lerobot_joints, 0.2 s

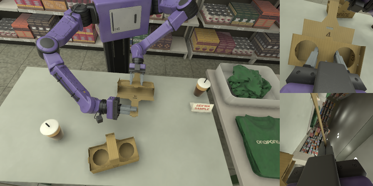R joints 86 49 70 75 52 -49 117, 679 -168 161, 53 85 7, -50 25 83, 5. L joints 114 7 51 120 -135 -68 140, 473 -66 65, 74 -36 -57, -44 -90 0, 52. Torso joints 689. Base. Camera 981 -317 767, -51 28 -81, 40 91 7
{"right_j1.pos": 85.5, "right_j2.pos": 49.5, "right_j3.pos": 70.1, "right_j4.pos": 74.8, "right_j5.pos": 52.1, "right_j6.pos": -49.0, "right_j7.pos": 117.2, "right_grip.pos": 6, "left_j1.pos": 114.2, "left_j2.pos": 7.1, "left_j3.pos": 50.8, "left_j4.pos": 120.1, "left_j5.pos": -134.6, "left_j6.pos": -68.4, "left_j7.pos": 140.3, "left_grip.pos": 55, "t1.pos": 688.7, "forward.pos": 0.0, "left.pos": 0.0, "turn_left.pos": 0.0}

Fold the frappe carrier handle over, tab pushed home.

{"right_j1.pos": 83.0, "right_j2.pos": 50.4, "right_j3.pos": 74.1, "right_j4.pos": 75.8, "right_j5.pos": 49.2, "right_j6.pos": -48.7, "right_j7.pos": 110.0, "right_grip.pos": 0, "left_j1.pos": 115.9, "left_j2.pos": 6.3, "left_j3.pos": 51.0, "left_j4.pos": 117.1, "left_j5.pos": -128.9, "left_j6.pos": -61.4, "left_j7.pos": 133.7, "left_grip.pos": 45, "t1.pos": 689.4, "forward.pos": 0.0, "left.pos": 0.0, "turn_left.pos": 0.0}
